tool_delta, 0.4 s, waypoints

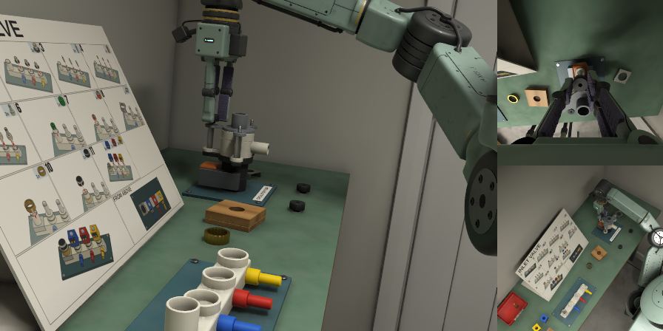R -51 120 963, 0 100 0, 33 0 95, 24. Base. Camera 261, 2 21 98, 99 -10 0

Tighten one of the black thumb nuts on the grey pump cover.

R500500500500500513515 B500500500
